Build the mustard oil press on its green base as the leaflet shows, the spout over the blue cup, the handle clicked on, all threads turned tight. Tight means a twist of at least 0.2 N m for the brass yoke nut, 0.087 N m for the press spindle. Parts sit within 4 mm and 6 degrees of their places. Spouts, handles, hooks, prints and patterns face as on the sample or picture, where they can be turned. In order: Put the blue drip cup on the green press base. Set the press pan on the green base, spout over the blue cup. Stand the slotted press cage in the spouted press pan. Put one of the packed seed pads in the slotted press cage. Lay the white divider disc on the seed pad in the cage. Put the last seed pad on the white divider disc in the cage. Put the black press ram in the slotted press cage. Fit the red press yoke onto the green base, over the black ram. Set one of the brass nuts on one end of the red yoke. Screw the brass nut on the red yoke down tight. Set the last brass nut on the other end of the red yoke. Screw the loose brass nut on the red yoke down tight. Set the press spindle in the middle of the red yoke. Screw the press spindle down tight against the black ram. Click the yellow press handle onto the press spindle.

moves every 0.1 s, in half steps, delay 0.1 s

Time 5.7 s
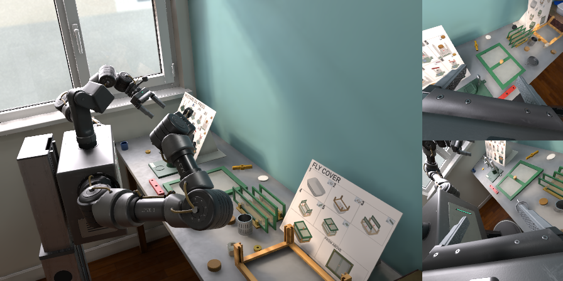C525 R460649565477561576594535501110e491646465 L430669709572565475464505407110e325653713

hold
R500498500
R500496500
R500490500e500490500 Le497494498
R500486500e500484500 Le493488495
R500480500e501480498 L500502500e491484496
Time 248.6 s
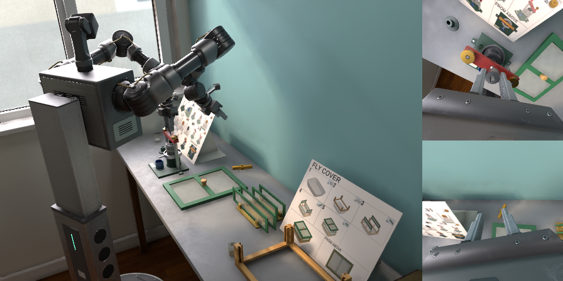C525 R505679705552574543563500423040e505583656 L437702731499600500554500416029e391593748

L502500501499618497500e497504505
L503500499499618497500
L503500499499618497500e495506507
L503500499499618497500
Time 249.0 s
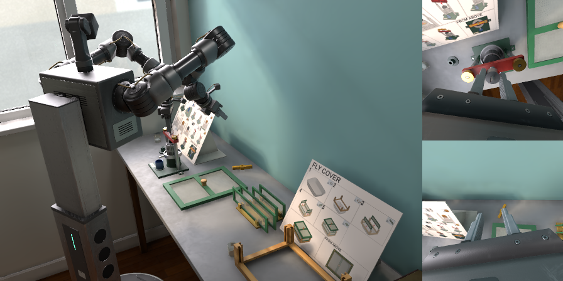C525 R505679706552574543563500423040e505583656 L437702731499600500475500403029e391593748

L503500499499618497500e497504505
L503500499499618497500e498502503
L501500498499618497500e495506507
L501500498499618497500e499500502
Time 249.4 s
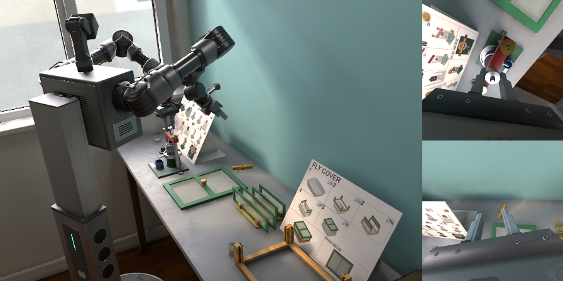C525 R505679706552574543563500423040e505583656 L437702731500600500412500452029e391593748

L501500498499618497500e499502502
L501500498501610498500
L501500498498572499500
L501500498498532499500
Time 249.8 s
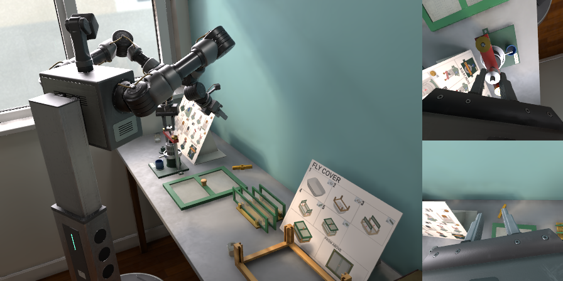C525 R505679706552574543563500423040e505583655 L437702731500600500404500527029e392592747

hold
hold
L501500498498484499512
L501500498498466499500
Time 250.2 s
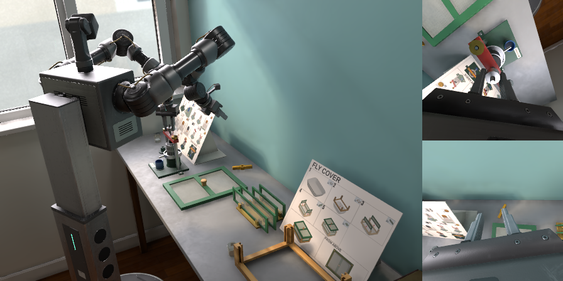C525 R505679706552574543563500423040e505583655 L437702731500600500405500533029e392592747

L501500498498432499500
L500500500500402500500
L497500501500386500500
L499500502500380500500
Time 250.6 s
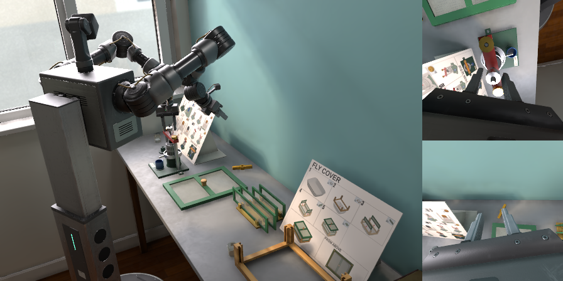C525 R505679705552574543563500423040e505583655 L438702731500600500402500482041e390597750

L499500502500382500500
L500500500500382500500
L500500500500382500500
L500500500500382500500
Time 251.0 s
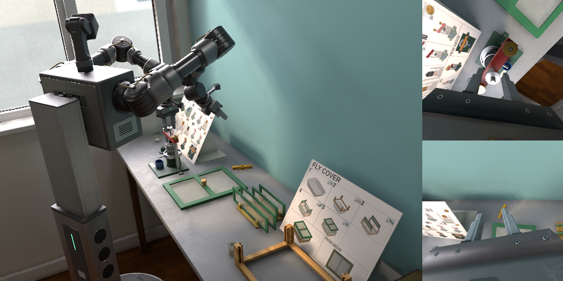C525 R505679705552574543563500423040e505583655 L437702731500600500447500415041e388603753

L500500500500382500500
L498500499499380502500
L500500500500382500500e494520508
L500500500500382500500e498506503
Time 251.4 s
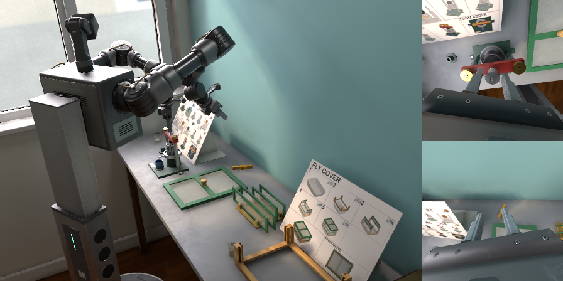C525 R505679706552574543563500423040e505583655 L437702731500600500526500403041e387608755

L500500500500384500500e499500502
L498500499500384500500e499504502
L498500499500382500500e500500500
L500500500499382502500
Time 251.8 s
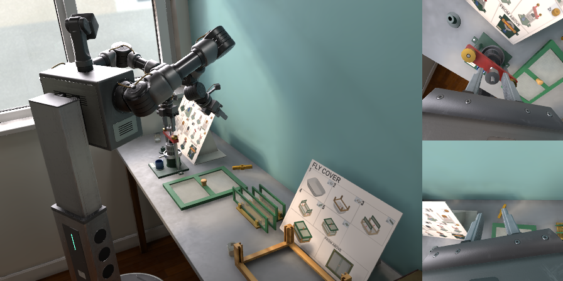C525 R505680705552574543563500423040e505583656 L437702731501600500588500453041e387609756

L500500500499382502500e500494500
L500502500500382500500
L500498500500382500500e501496498
L498500499500382500500e500500500
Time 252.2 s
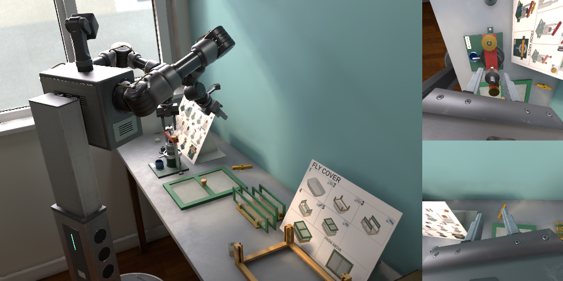C525 R505679706552574543563500423040e505583656 L437702731500600500595500532041e387609756

L500498500500382500500e502492497
L500500500500382500500e500498500
L500500500498382499500e500504500
L500500500498388499500e501498498
